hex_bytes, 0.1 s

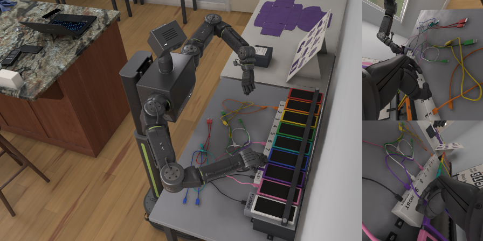R 192 1268 917, 19 98 -8, 40 0 92, 0, tips 16 31 90, 16 44 92, 5 37 60, -8 34 54, -18 33 48. L 219 1230 1374, 32 94 -14, 39 0 92, 16, tips 14 -19 91, 14 -59 92, 5 -37 62, -8 -34 55, -18 -33 50. Base. Camera 1370, -8 71 70, 99 11 0

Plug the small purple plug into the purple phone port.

7F17FE806800800800FF880180C7FF8067F47FA8028017F1800800800800800800800800800800800800CE1800800800800800800800800800800800800800800800800800800
